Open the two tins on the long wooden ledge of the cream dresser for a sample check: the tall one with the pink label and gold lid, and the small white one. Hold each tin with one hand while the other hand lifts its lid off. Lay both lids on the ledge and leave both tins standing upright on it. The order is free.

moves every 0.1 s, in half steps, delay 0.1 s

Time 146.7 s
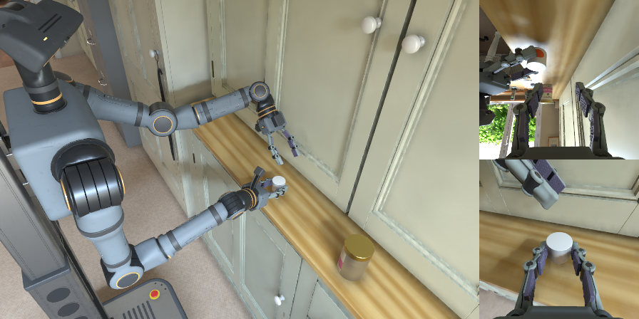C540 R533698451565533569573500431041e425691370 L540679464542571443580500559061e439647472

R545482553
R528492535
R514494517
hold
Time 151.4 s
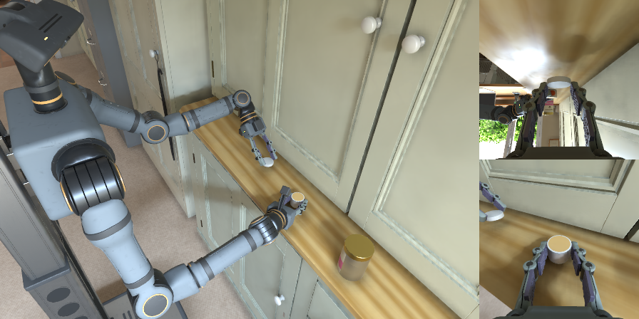C540 R547703437552533578583500445041e448687348 L526697483542570442580500560042e428661480

L494532501
L496516500
hold
hold
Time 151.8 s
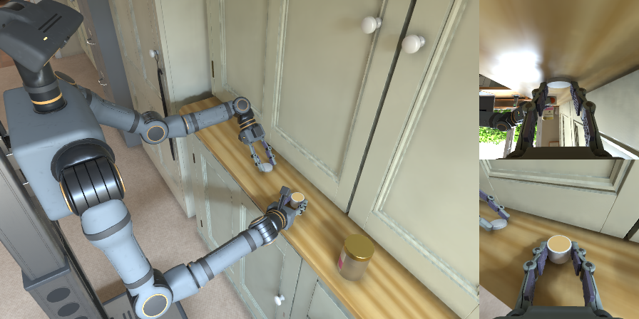C540 R547704437552533578583500444041e448687349 L525704484543570443580500560042e427662481

L497504499501500502500
hold
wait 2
L498498501500500500500
hold
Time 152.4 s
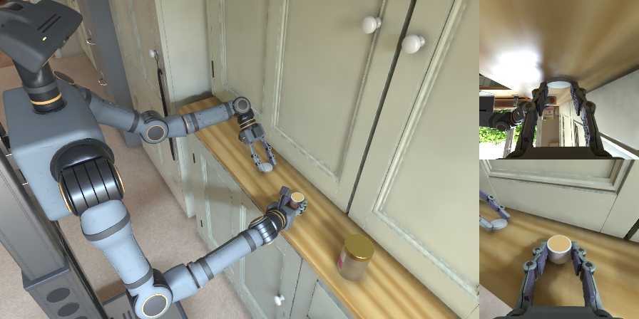C540 R546704437552533578583500444041e448687349 L525704484543570443580500560042e428661481

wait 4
L497498499
hold
R498500501500500500522 L497498499500500500518
hold
hold
hold
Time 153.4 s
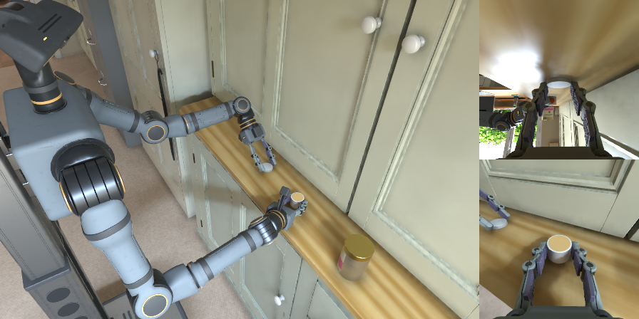C540 R546704437552533578583500444047e448687349 L525704484542570443580500560044e427661481

hold
hold
R494494494 L494492501500500500503
R484486475 L491472505
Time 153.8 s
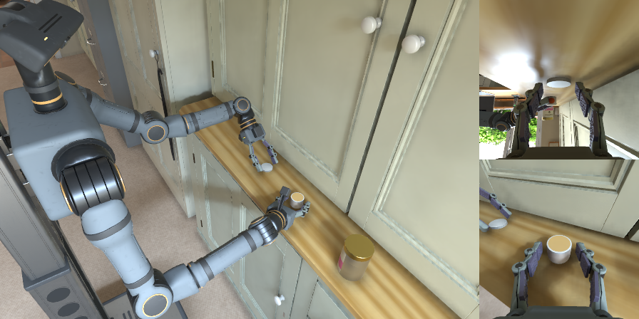C540 R547704437552533578583500444063e448687349 L525704484542570443580500560062e427661481

R470476455500498500506 L484444509500498500514
R462468436502494499500 L475410505501492502500
R463466429502490499509 L467384498501486502525
R475470438505484497500 L462370489499478503500
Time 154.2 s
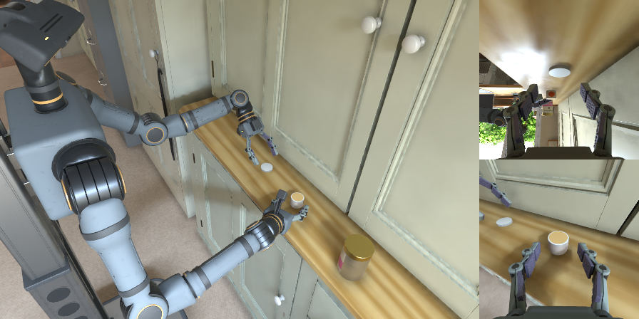C540 R543701430551533579584500446071e447684340 L523695485543571444579500562079e426663480

R488478449505480497503 L461366487498474501512
R501484456506476494500 L461370487500470500500
R507486455508476493504 L465380490499472498500
R507490446510476492500 L473406492499478498500
